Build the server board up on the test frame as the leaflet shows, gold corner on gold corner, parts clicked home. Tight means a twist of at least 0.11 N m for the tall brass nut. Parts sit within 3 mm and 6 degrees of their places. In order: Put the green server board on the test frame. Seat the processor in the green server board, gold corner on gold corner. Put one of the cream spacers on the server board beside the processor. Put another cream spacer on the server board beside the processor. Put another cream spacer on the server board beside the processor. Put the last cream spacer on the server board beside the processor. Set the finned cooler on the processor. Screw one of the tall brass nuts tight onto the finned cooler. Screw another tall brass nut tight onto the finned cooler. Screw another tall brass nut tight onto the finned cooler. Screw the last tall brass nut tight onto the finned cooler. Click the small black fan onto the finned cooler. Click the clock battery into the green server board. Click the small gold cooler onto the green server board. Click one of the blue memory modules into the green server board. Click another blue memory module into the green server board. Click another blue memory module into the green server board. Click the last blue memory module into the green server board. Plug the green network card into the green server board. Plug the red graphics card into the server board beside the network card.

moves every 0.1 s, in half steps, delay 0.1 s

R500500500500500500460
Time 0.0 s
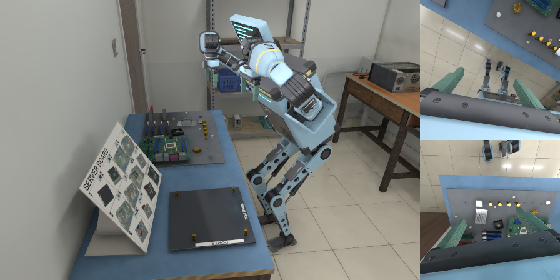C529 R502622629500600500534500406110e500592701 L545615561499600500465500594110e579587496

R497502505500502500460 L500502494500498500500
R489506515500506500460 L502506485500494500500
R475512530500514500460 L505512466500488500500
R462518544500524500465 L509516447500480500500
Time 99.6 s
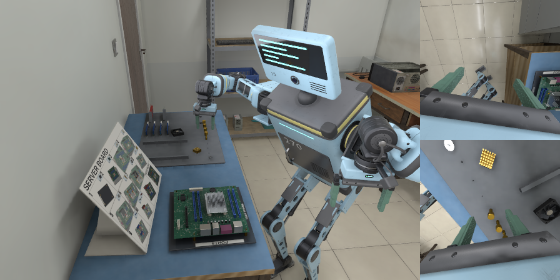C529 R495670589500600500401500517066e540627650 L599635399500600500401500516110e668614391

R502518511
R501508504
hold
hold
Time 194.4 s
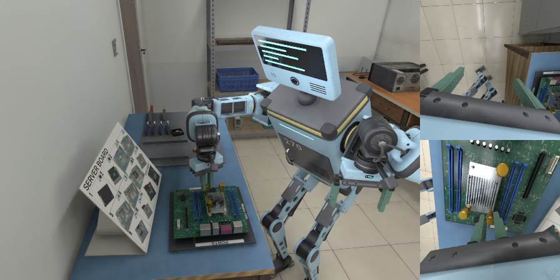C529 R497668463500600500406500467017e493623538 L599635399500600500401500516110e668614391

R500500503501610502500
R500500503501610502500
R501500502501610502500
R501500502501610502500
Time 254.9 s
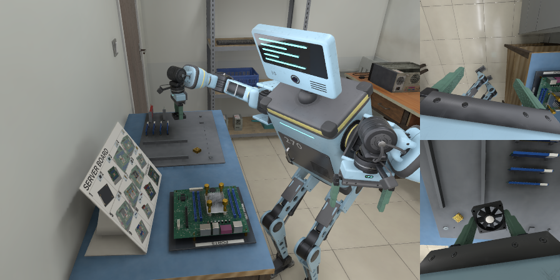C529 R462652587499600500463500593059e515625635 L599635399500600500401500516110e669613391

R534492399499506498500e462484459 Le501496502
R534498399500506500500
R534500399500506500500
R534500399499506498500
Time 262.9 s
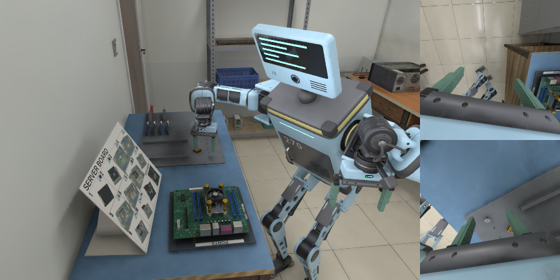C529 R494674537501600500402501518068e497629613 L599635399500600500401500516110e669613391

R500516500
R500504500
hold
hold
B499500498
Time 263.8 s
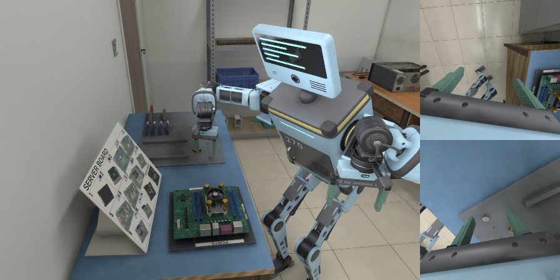C529 R497677542501600500402501521068e503630618 L597635401501600500402501519110e667613390

hold
hold
hold
hold
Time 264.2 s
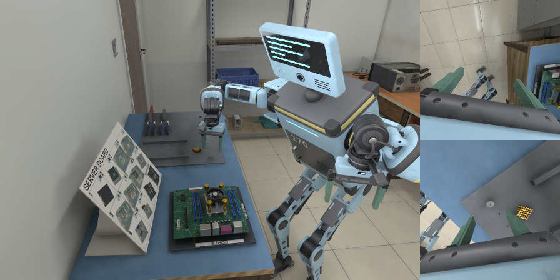C529 R502677548501600500403501525068e511630624 L596635402500600500403500524110e665613389

hold
hold
hold
R499504498491500502468
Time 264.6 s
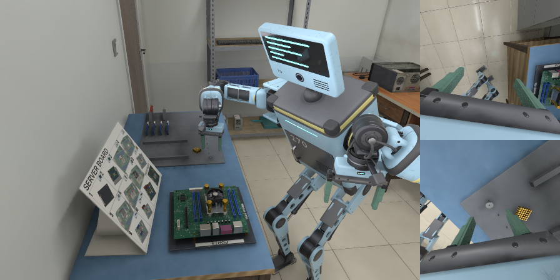C529 R502677548501600500403501525068e511630624 L596635402500600500403500524110e665613389

R499508496483500505500
R498510494477500507500
R496512493473500508500
R496512493470500508500
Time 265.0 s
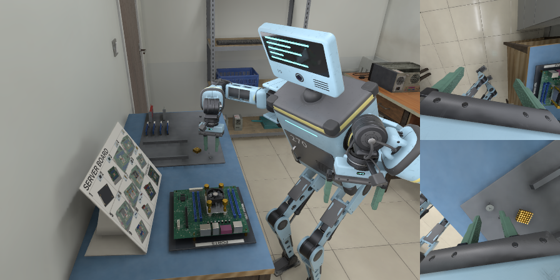C529 R502679547497599487403500525036e516630631 L596635403500600500403500524110e665613389

R498512494470500508500
R498510494474500507500
R499508496480500507500
R500504497
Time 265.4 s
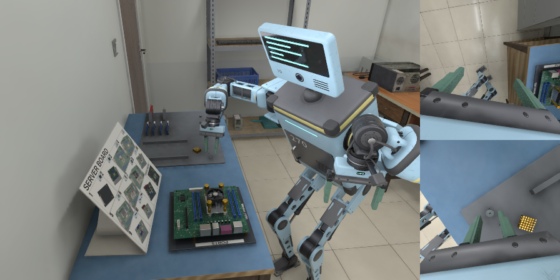C529 R501681546491594467403500525036e524630639 L596635403500600500403500524110e665613389

R499500498496500501500
hold
hold
R500508497
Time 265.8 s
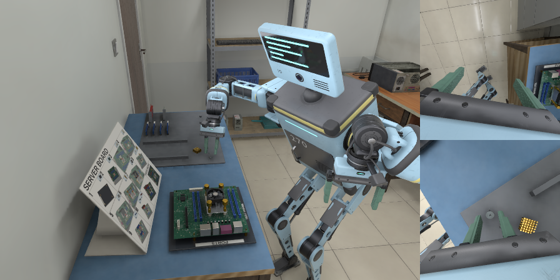C529 R501681545490593464403500525036e525630640 L596635402500600500403500524110e665613389

R500516494502502499500
R499518493
R498516494
hold
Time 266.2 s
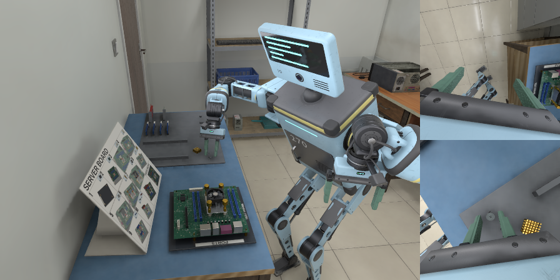C529 R501685544491593464403500526036e523631638 L596635402500600500403500524110e665613389

R500504500
hold
hold
R500500500500500500464
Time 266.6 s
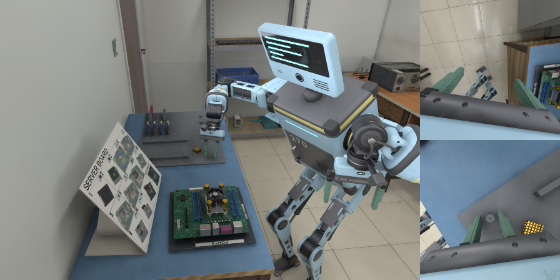C529 R501685544490593464403500526036e523631638 L596635402500600500403500524110e665613389

hold
hold
hold
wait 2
R500488500
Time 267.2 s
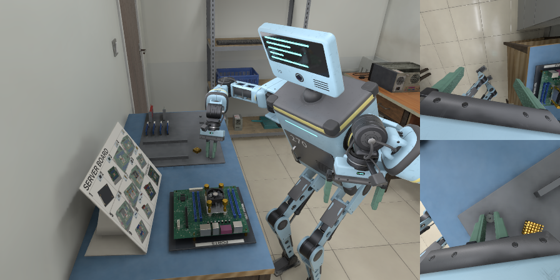C529 R501685544490593464403500526019e523631638 L596635402500600500403500524110e665613389

R500472500
R500450497
R499428493
R502416477502498499500
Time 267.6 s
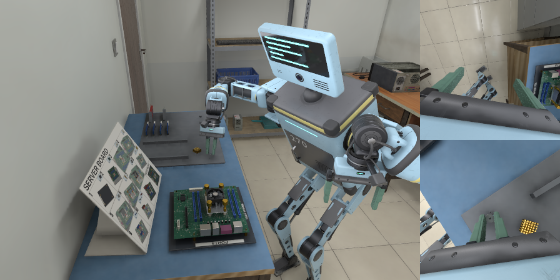C529 R501677544490593464403500526019e523629638 L596635403500600500403500524110e665613389

R501414459504498499500
R502432432509498498500e430484417
R503458412513498497500
R504480401516496497500
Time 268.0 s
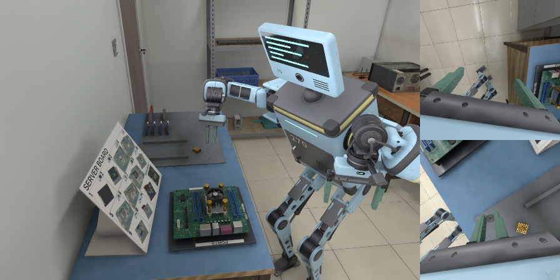C529 R501661533492595468403500524019e509626621 L596635403500600500403500524110e665613389

R504494398516494497500
R505500397516494497500
R505502397519496497500e465484363
R504502398519496497500e479482364
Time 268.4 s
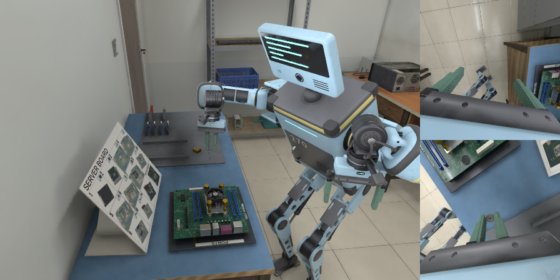C529 R502660510497598481402501521019e498624591 L596635403500600500403500524110e665614389

R504502398517494498500e492484366
R504504398516494500500e504482371
R504512401514496498500
R505532411511496498500
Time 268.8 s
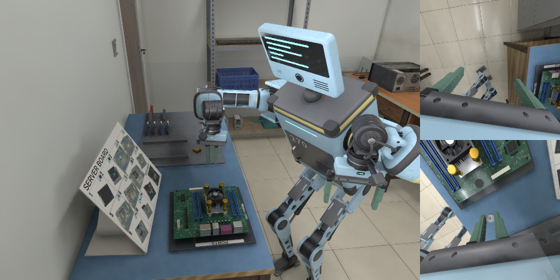C529 R502660488499600494401500517019e498621562 L596635403500600500403500524110e665613389

R502554426507496499500
R500562452504498502500
R500558476
R499546490
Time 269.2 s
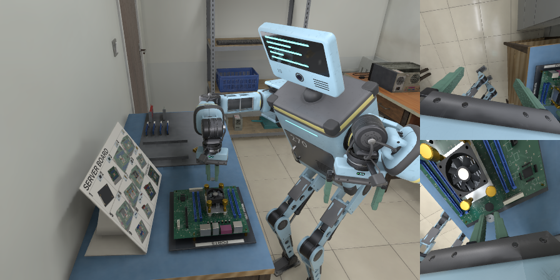C529 R503671474500600501401500515019e501626550 L596635402500600500403500524110e665613389

R500530497499500498500
R500514500
hold
hold
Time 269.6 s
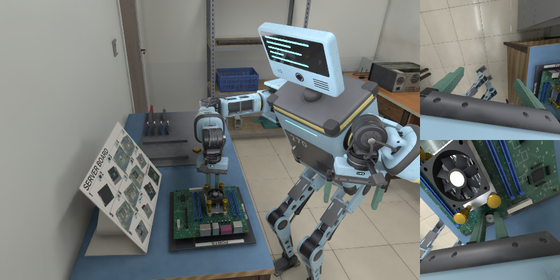C529 R503676473500600500401500515019e501628550 L596635402500600500403500524110e665613389

R498502501
R498504501
R498506501
R500506500
R500508500
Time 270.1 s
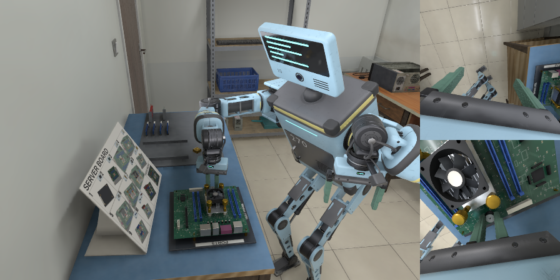C529 R503677474500600500401500515019e501628550 L596635402500600500403500524110e665613389

R500510500
R500508500
R500504500
R500500500
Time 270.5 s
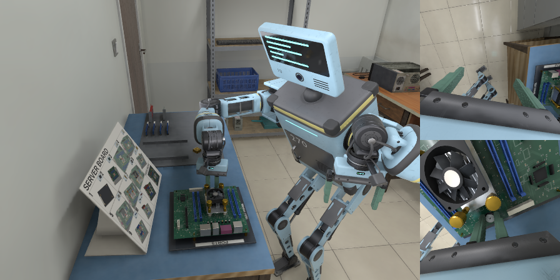C529 R503679473500600500401500515019e501629550 L596635402500600500403500524110e665613389

hold
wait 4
R500500500501500502510
hold
R499500498
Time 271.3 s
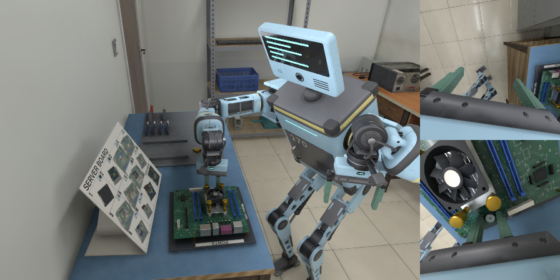C529 R503679474500600500401500515029e501629550 L596635402500600500403500524110e665613389

hold
R500498500
R500496500
R501492502
R501492504
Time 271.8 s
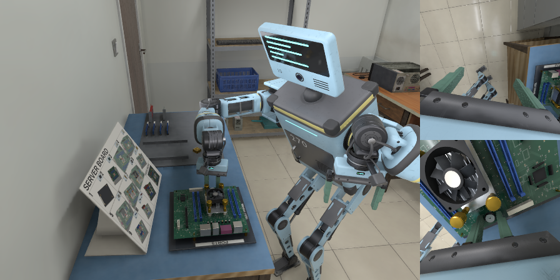C529 R503678473500600500401500515029e501628550 L596635402500600500403500524110e665613389

hold
hold
R500500500
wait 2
R500500500500500500472
